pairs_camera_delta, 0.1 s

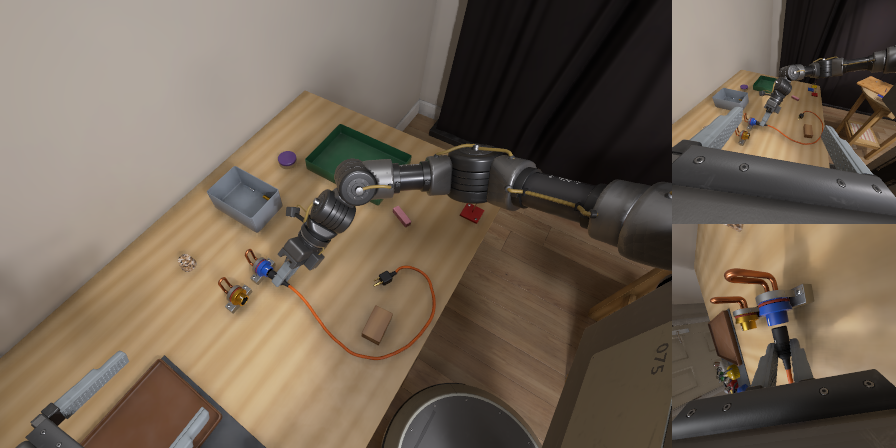R -125 126 819, -57 73 38, 44 -12 89, 19. L -201 187 398, 45 -54 71, 87 43 -23, 110. Base. Camera 788, -5 -55 -84

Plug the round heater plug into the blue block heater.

R: position x=-4 y=-3 z=+2 rotation rx=+0.0 ry=-0.1 rz=-0.1 grip=-19 | base forward=+0 left=+0 turn_left=+0.0
